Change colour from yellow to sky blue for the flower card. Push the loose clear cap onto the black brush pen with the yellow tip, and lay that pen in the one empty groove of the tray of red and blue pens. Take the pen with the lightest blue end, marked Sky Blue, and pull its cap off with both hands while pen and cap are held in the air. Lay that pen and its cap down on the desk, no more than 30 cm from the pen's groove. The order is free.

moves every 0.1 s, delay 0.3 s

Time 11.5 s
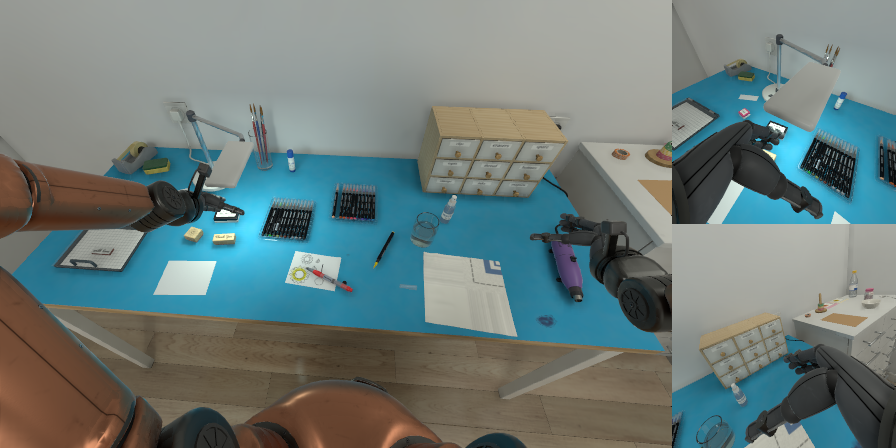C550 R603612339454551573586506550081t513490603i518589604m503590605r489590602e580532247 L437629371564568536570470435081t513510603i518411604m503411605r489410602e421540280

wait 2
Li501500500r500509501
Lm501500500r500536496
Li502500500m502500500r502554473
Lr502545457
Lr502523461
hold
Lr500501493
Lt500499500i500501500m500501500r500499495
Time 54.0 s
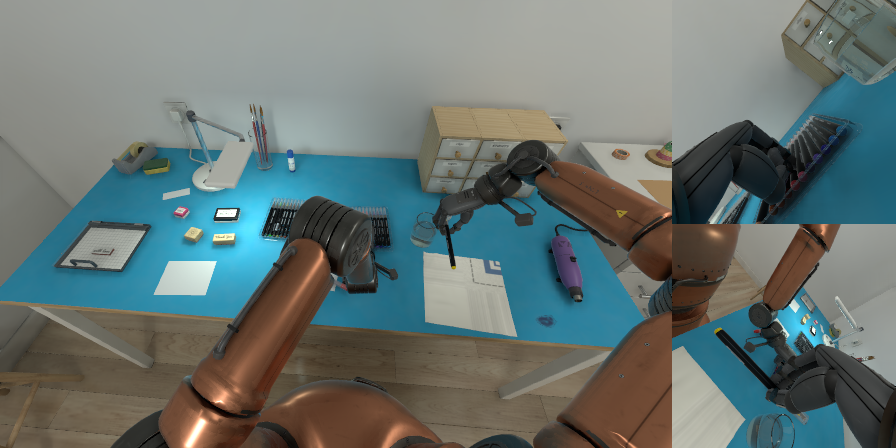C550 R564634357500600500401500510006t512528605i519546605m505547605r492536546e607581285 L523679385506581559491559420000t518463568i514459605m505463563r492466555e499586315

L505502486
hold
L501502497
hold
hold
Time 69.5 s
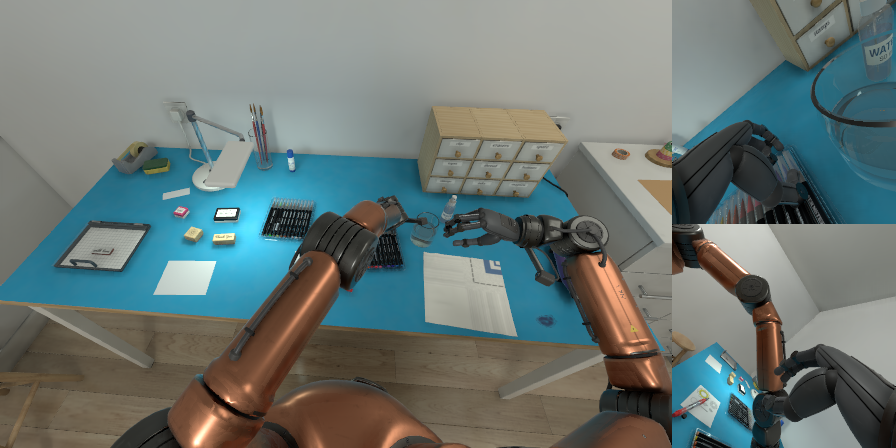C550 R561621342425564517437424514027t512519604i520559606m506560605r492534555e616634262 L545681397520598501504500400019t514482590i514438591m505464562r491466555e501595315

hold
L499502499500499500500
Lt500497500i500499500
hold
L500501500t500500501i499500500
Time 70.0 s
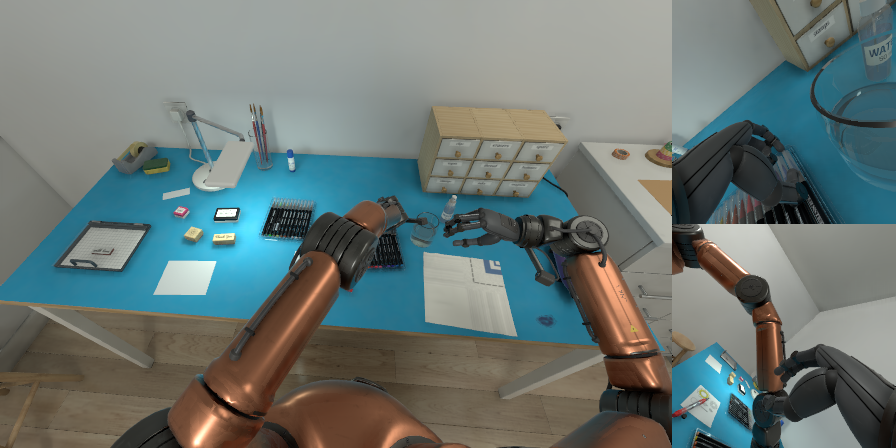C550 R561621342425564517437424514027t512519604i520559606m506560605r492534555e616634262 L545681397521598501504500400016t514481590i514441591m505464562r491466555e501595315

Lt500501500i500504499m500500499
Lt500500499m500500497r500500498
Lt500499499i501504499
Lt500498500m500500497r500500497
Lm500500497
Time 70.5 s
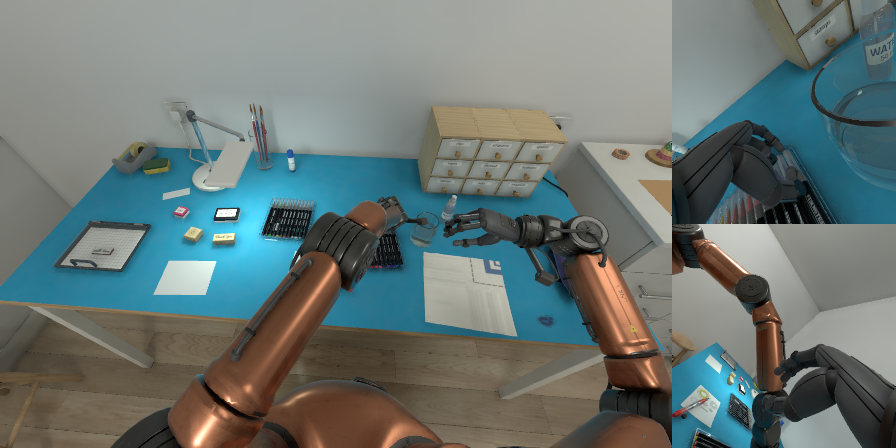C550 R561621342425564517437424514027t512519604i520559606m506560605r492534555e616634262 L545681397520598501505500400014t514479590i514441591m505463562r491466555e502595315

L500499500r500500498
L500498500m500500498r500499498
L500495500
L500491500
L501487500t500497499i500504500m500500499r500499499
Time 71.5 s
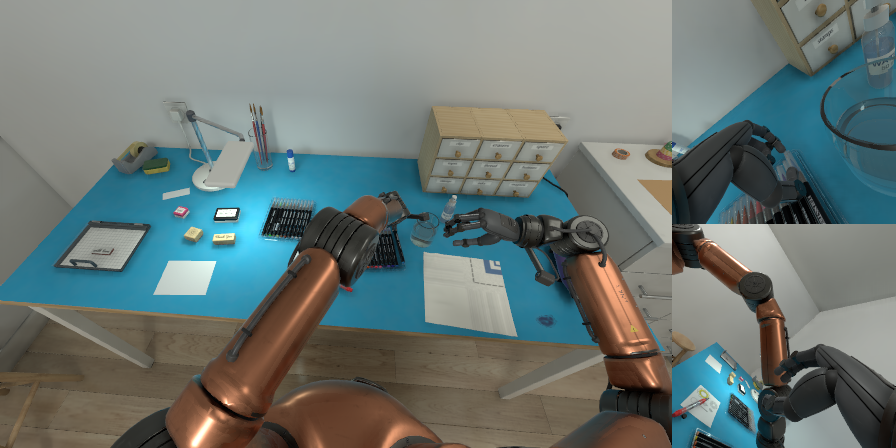C550 R561621342425564517437424514027t512519604i520559606m506560605r492534555e616634262 L545677397521598501505500400014t514479591i514443592m505463556r491465550e501591314

hold
hold
L499497499
L498494498
L497488496500501499500
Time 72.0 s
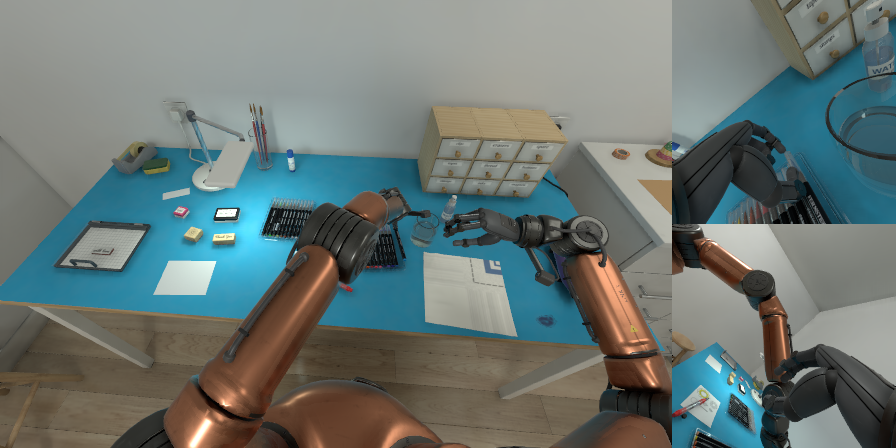C550 R561621342425564517437424514027t512519604i520559606m506560605r492534555e616634262 L545674397520598501505500400014t514479591i514443592m505463556r491464550e501589314

L496484494500501497500
L496479491500502495500
L495474488500504493500
L494471485500506491500
L493470483500506488500
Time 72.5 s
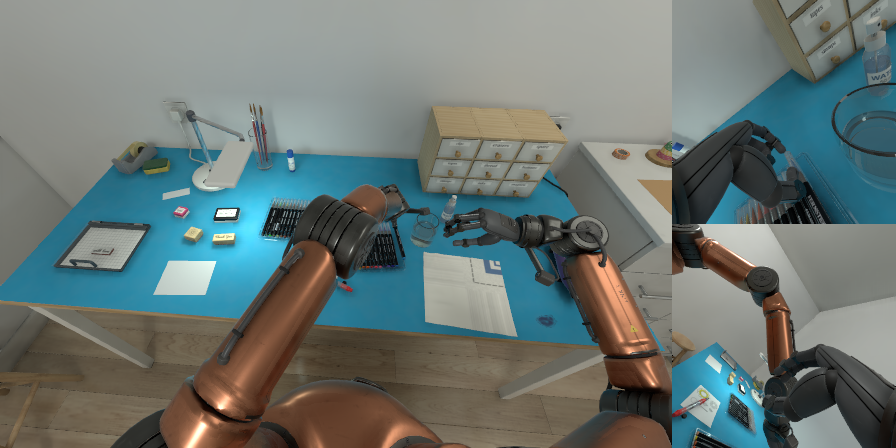C550 R561621342425564517437424514027t512519604i520559606m506560605r492534555e616634262 L544669395523597501504500400014t514479591i514443592m505463556r491464550e500583313

L493470482500507486500
L493469481499508485500
R498500500 L493469480499508485500
R496500501 L494469480500508485500
R491499502 L497470481500507487500
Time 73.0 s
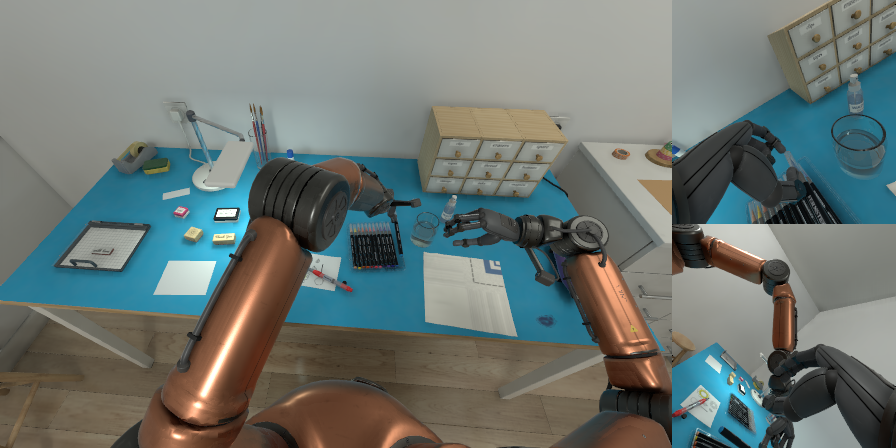C550 R561621342425564517437424514027t512519604i520559606m506560605r492534555e616634262 L541654387541591498494501400014t514479591i514443592m505463556r491464550e487565312

R486499503 L499472483500506489500
R482500503 L503475484500505491500
R479500504 L506478485500503494500
R480500504 L508483487
R482500504 L509487489499501499500
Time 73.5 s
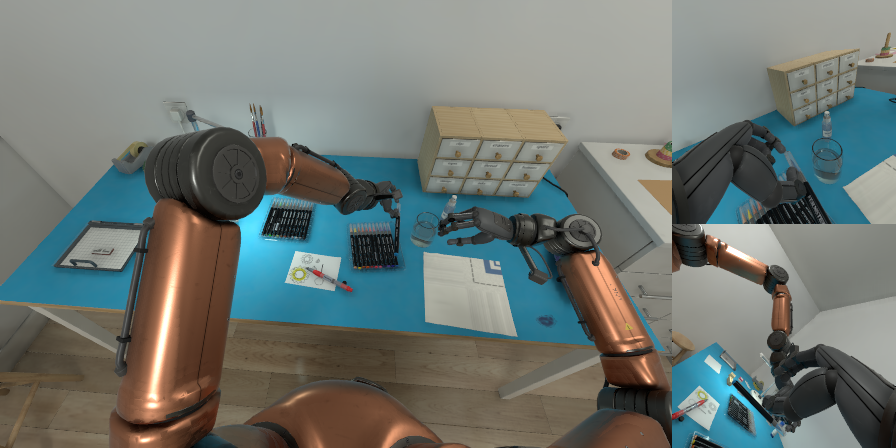C550 R557621343425565517437424514027t512519604i520559606m506560605r492534555e616634263 L540637377562578491482504402014t514479591i514443592m505463556r491464550e464556312

R486500503 L506491493t500498499i500502498
R491500502 L503495496m500500501r500501500
R496500500 L502497498r500501501
hold
R500500500
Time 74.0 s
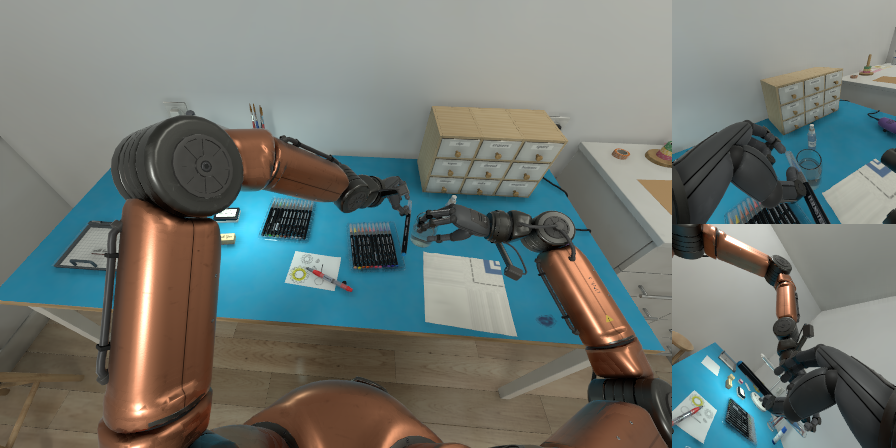C550 R547622345425564517437424514027t512519604i520559606m506560605r492534555e614634266 L543628371566574489479504402013t514479591i514443592m505463556r491464550e461551309

hold
hold
R497501500
R495502501t500501500i500499500
R492504501501500500500t501505499i499497499m500498499
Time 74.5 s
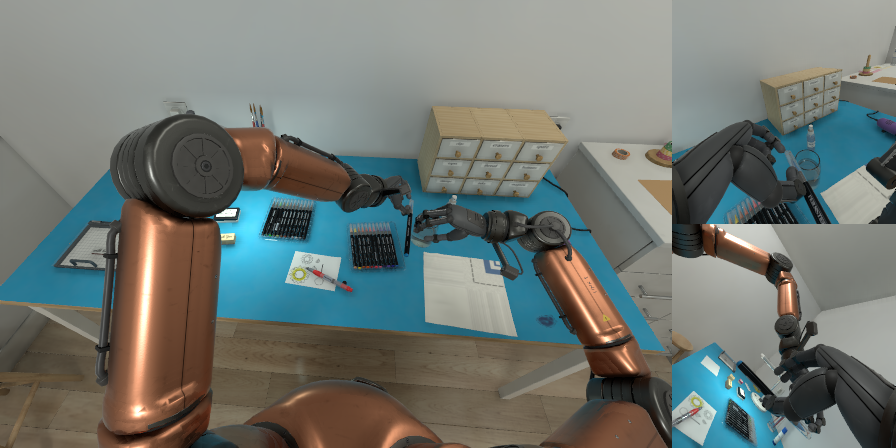C550 R546622345425564517437424514027t512519604i520559606m506560605r492534555e614634267 L544627370566574489479504402013t514479590i514443591m505463557r491465551e461551308

R490505501502501499500t500501500i500499500m499500500
R490506502t500504500i500498500m500498500
R491506502t501507499i500497500m500497500r500500498
R493505501t501509498i499495499m500495499
R495503501t500497500i500501500m500500501r500500501
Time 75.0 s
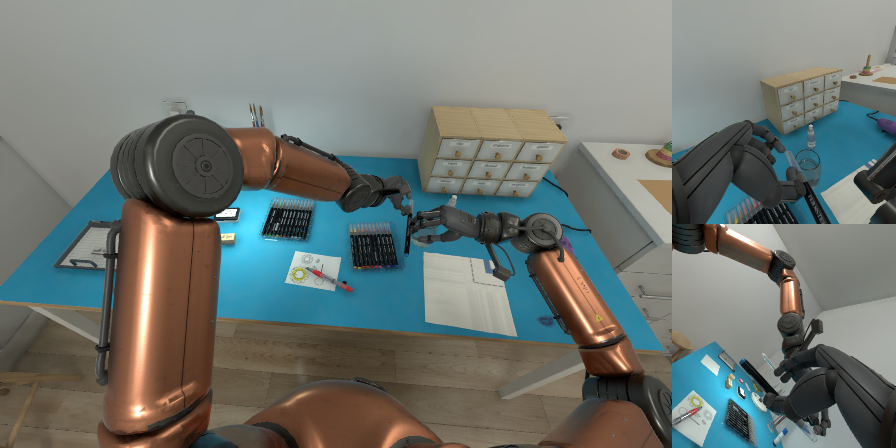C550 R543623346426564518437423514024t513522604i520558605m506559605r492534555e614635267 L544627370566574489479504402013t514479590i514443591m505463557r491465551e461551309

hold
Rm500502501
Rt500502501i500496500m500495500
hold
Ri500495500
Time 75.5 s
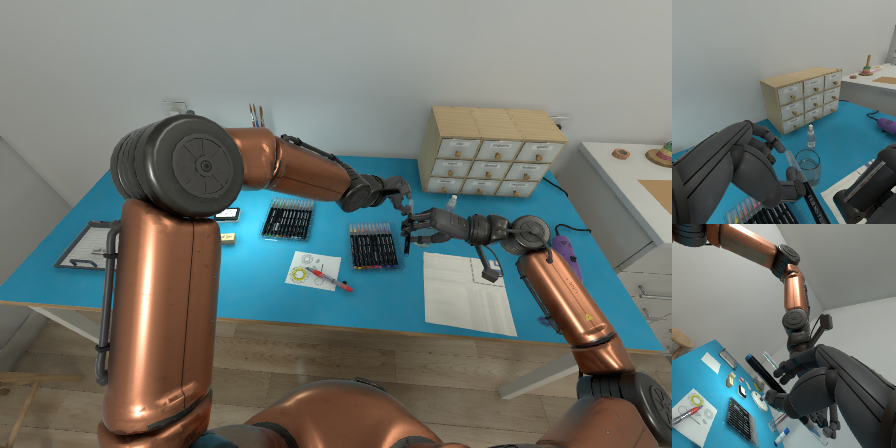C550 R540626347426565519437424514020t513524604i520556605m505557605r492534555e613636268 L544627370566574489479504402013t514479590i514443591m505463557r491465551e461551309

Rt500503499i500499500m500498499
Rt500507498i500497499m500496498r500500498
Rt500504500i500495500m500495500r500499500
hold
Rt500496501m500502501r500500501
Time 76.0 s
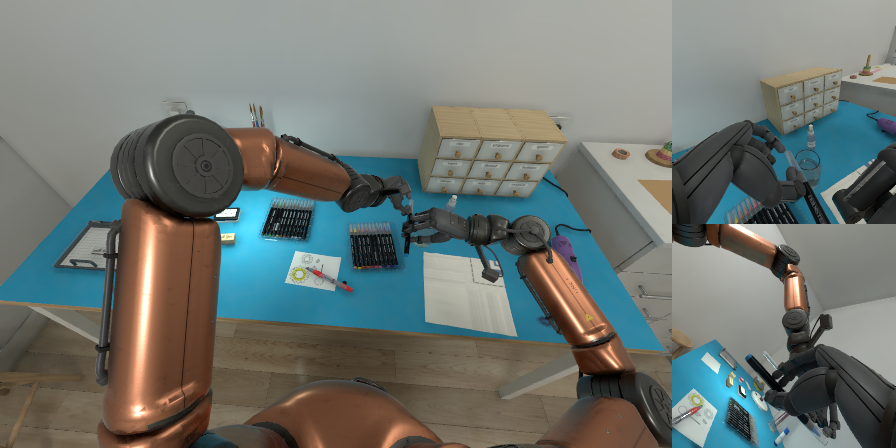C550 R540626347426565519437424514014t513526605i520552605m505552605r492534556e613636268 L544627370566574489479504402013t514479590i514443591m505463557r491465551e461551309

Rt500501500i500500499m500499500
Rt500507498i500499499m500497499r500501499
Rt501511497i499496499m500494498r500500497
Ri499495499
Rt501509497i499494498m499495497
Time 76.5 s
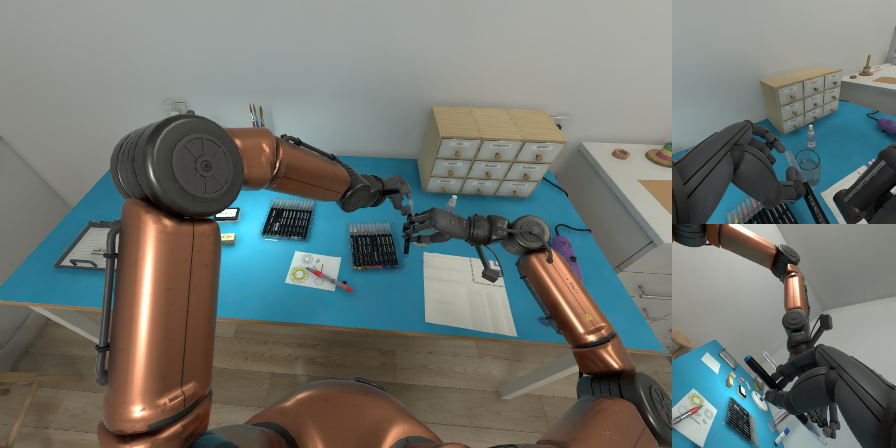C550 R540626347426565518437424514010t513527605i520548605m505550606r492534555e613636268 L544627370566574489479504402013t514479591i514443591m505463557r491465551e461551309

Rm499494497r500500498
Rr500500498
R500500500t501510497i499496499m500495498r500500498 Li500503500
hold
Rr500500498
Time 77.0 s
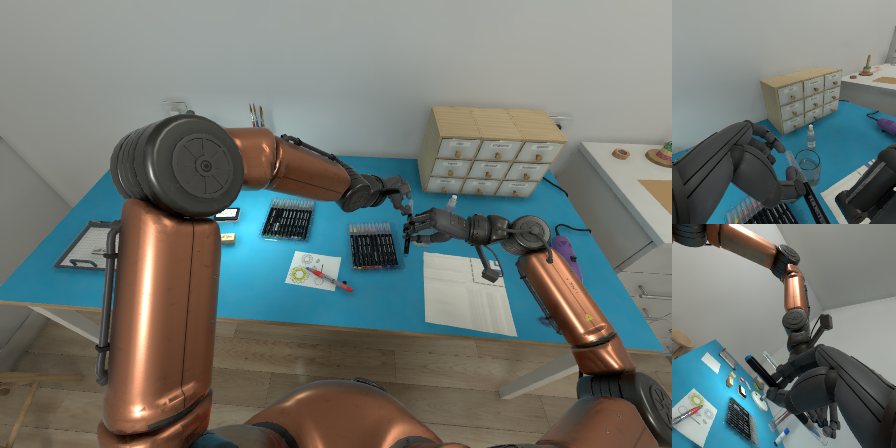C550 R540626347426565518437424514006t513529604i520548605m505548605r492534552e613636268 L544627370566574489479504402012t514478590i514443591m505463557r491465551e461551309

Lt500499500i500504499
Lt500498500
Rt500510497i499495498r500501498 Li501504499r500500499
Lt500498500i501504499m500500499
hold
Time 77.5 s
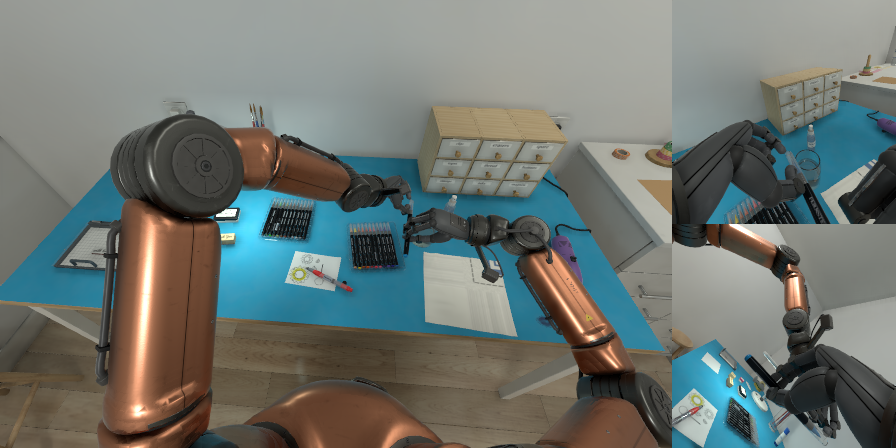C550 R540626347426565518437424514006t513529604i520548605m506548605r492534549e613636268 L544627370566574489479504402011t514477590i514444592m505463557r491465551e461551309

hold
Rr500501499 Lr500499500
hold
hold
hold
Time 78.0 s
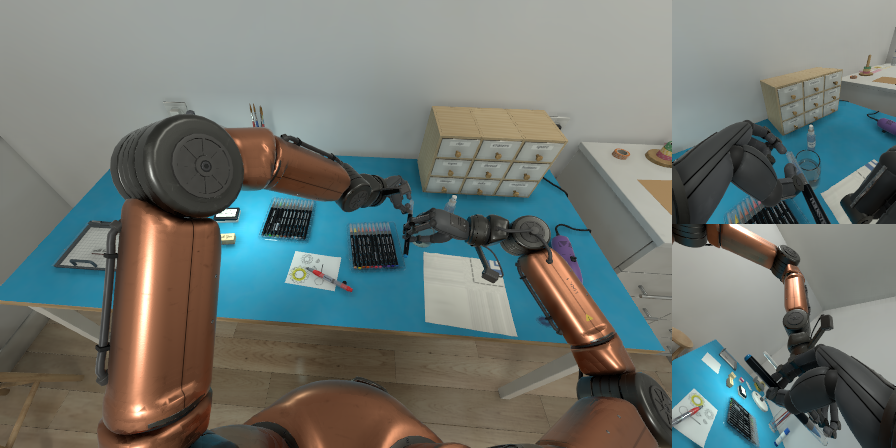C550 R540626347426565518437424514006t513529604i520548605m506548605r492535548e613636268 L544627370566574489479504402008t514475590i515445592m505463556r491465550e461551309

hold
hold
hold
hold
hold
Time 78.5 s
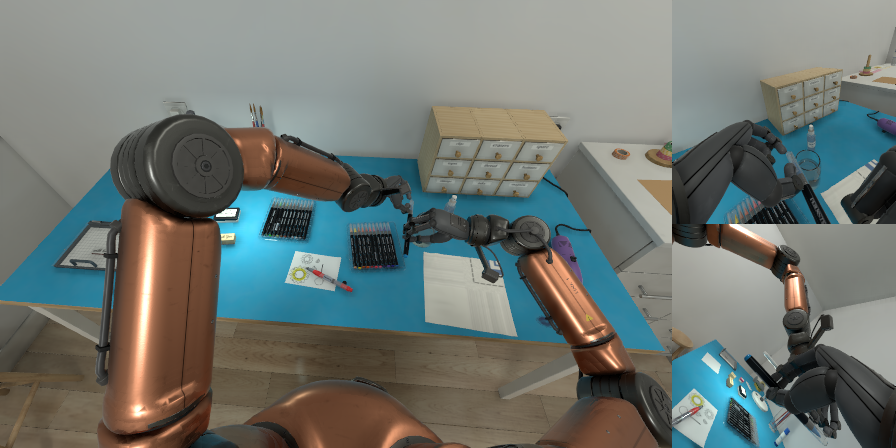C550 R540626347426565518437424514006t513529604i520548605m506548605r492536547e613636268 L544627370566574489479504402008t514475590i515445592m505463556r491465550e461551309

hold
hold
hold
hold
hold
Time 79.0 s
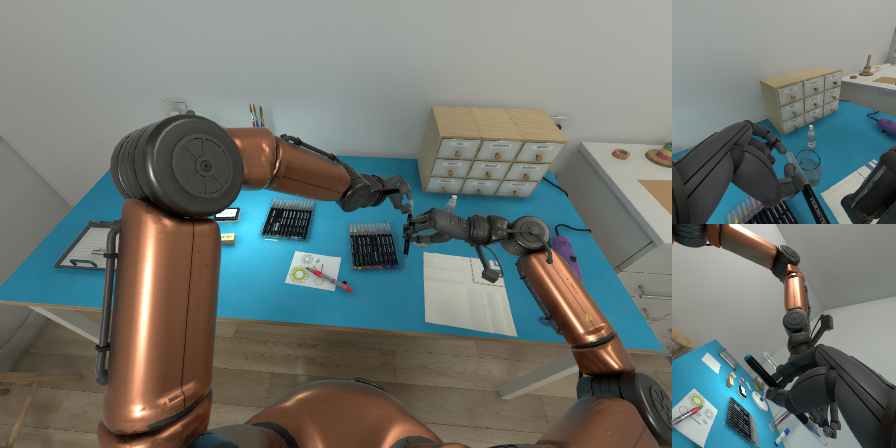C550 R540626347426565518437424514006t513529604i520548605m506548605r492536547e613636268 L544627370566574489479504402008t514475590i515445592m505463556r491465550e461551309

hold
hold
hold
hold
hold
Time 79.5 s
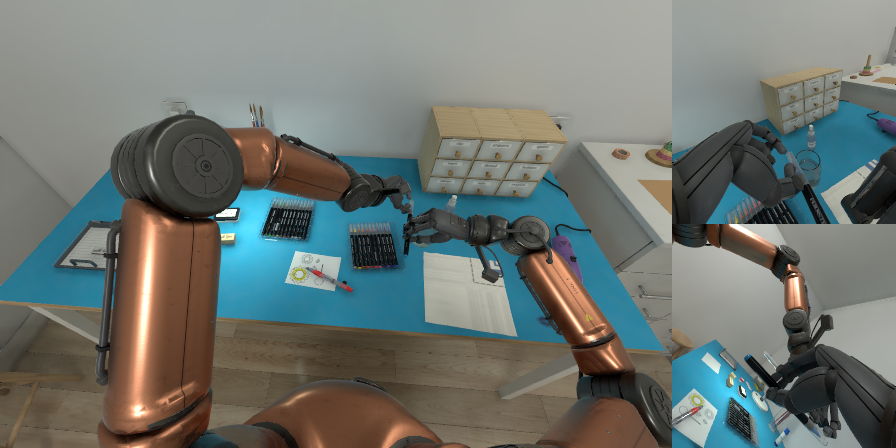C550 R540626347426565518437424514006t513529604i520548605m506548605r492536547e613636268 L544627370566574489479504402008t514475590i515445592m505463556r491465550e461551309

hold
Rt499510497m499496498r500501500
hold
hold
hold
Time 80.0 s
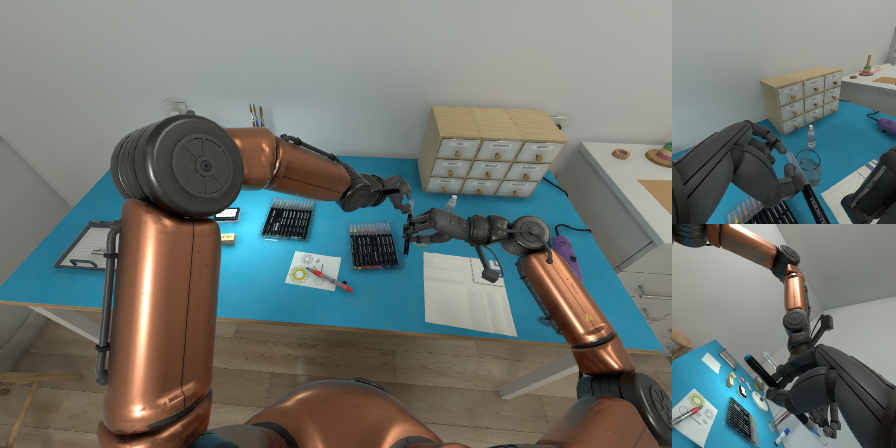C550 R540626347426565518437424514006t513529604i520548605m506548605r492536547e613636268 L544627370566574489479504402008t514475590i515445592m505463556r491465550e461551309

hold
hold
hold
hold
hold
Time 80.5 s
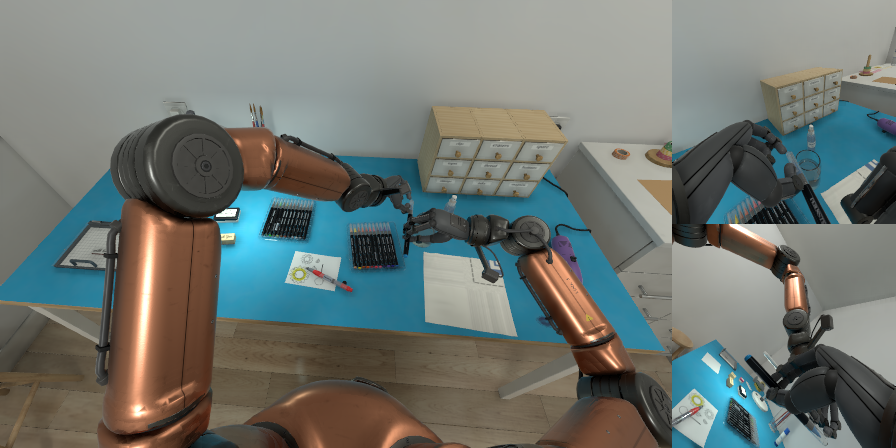C550 R540626347426565518437424514006t513529604i520548605m505548605r492537547e613636268 L544627370566574489479504402008t514475590i515445592m505463556r491465550e461551309

hold
hold
hold
hold
hold
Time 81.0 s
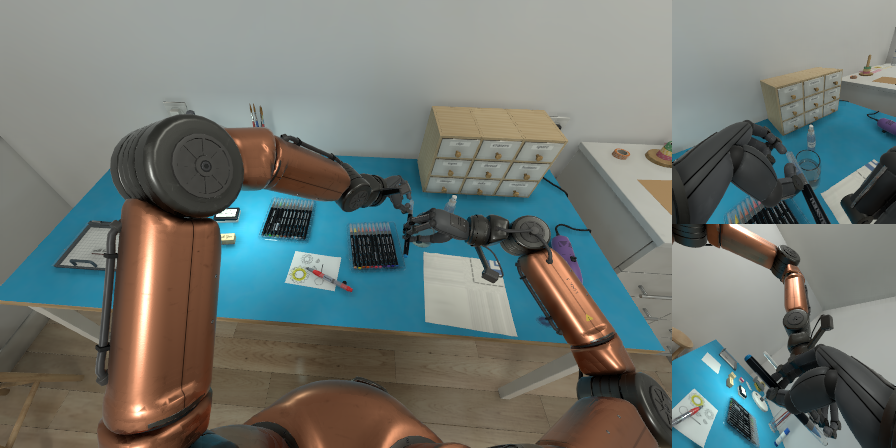C550 R540626347426565518437424514006t513529604i520548605m505548605r492537547e613636268 L544627370566574489479504402008t514475590i515445592m505463556r491465550e461551309

hold
hold
hold
hold
hold
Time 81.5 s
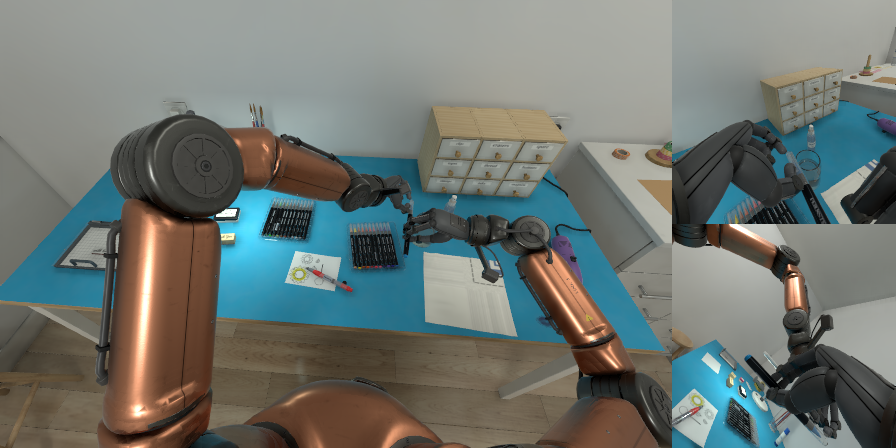C550 R540626347426565518437424514006t513529604i520548605m505548605r492537547e613636268 L544627370566574489479504402008t514475590i515445592m505463556r491465550e461551309

hold
hold
hold
hold
hold
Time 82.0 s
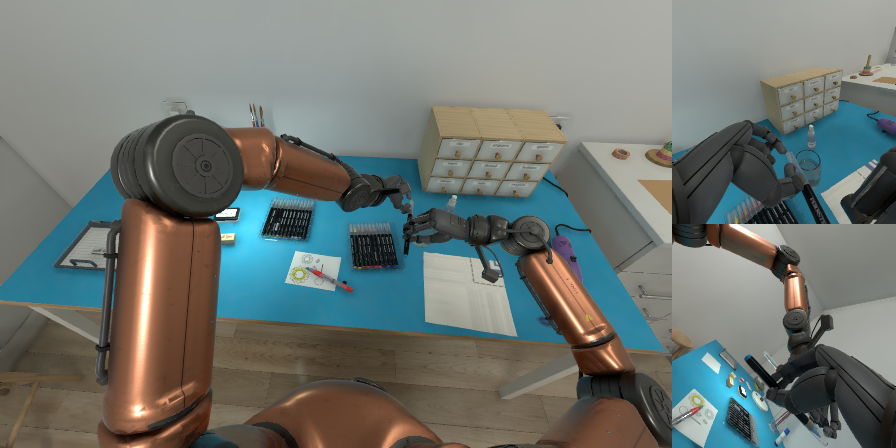C550 R540626347426565518437424514006t513529604i520548605m505548605r492537547e613636268 L544627370566574489479504402008t514475590i515445592m505463556r491465550e461551309

hold
hold
Rt498509497m500496499
hold
hold
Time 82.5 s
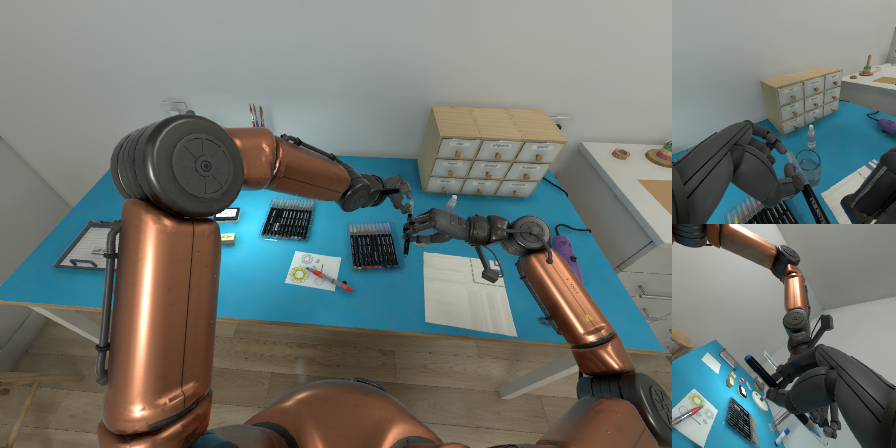C550 R540626347426565518437424514006t513529604i520548605m505548605r492537547e613636268 L544627370566574489479504402008t514475590i515445592m505463556r491465550e461551309

hold
hold
hold
hold
hold
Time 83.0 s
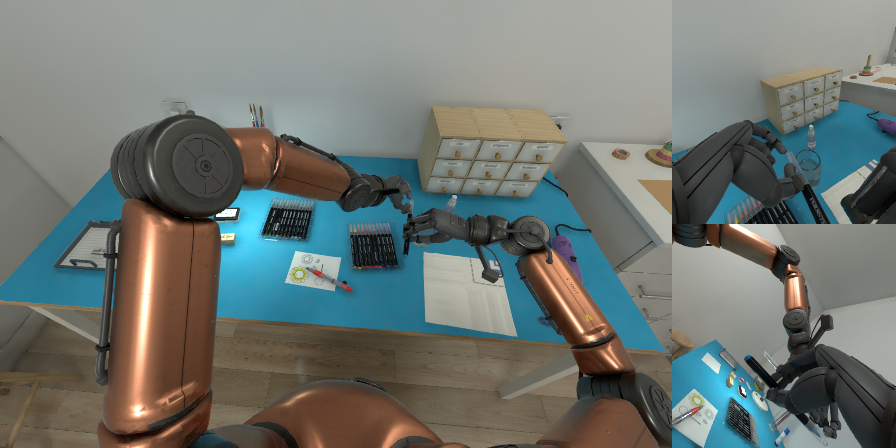C550 R540626347426565518437424514006t512529604i520548605m505548606r492537547e613636268 L544627370566574489479504402008t514475590i515445592m505463556r491465550e461551309

hold
hold
hold
hold
hold
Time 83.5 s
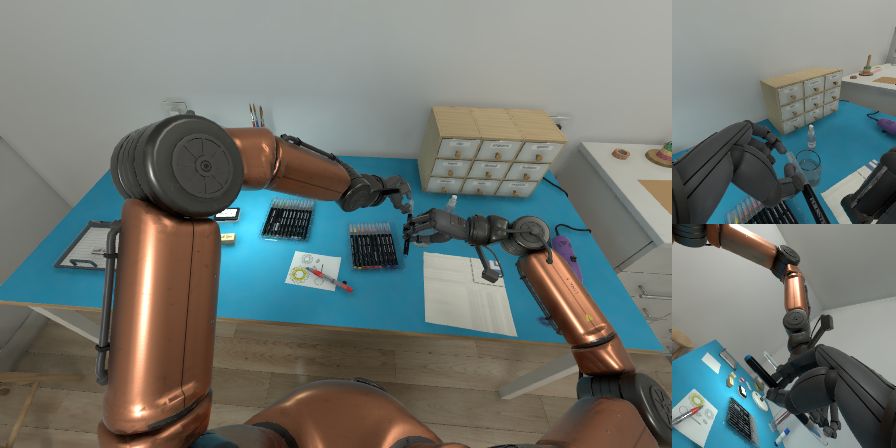C550 R540626347426565518437424514006t512529604i520548605m505548606r492537547e613636268 L544627370566574489479504402008t514475590i515445592m505463556r491465550e461551309

hold
hold
hold
hold
hold
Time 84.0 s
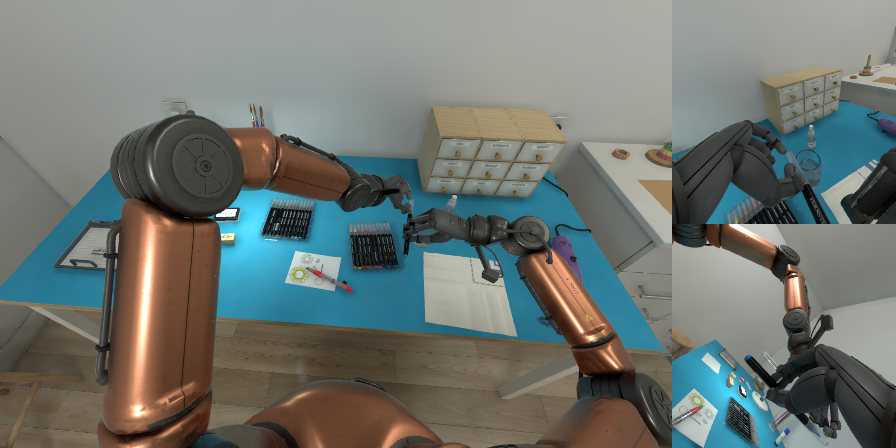C550 R540626347426565518437424514006t512529604i520548605m505548606r492537547e613636268 L544627370566574489479504402008t514475590i515445592m505463556r491465550e461551309

hold
hold
hold
hold
hold
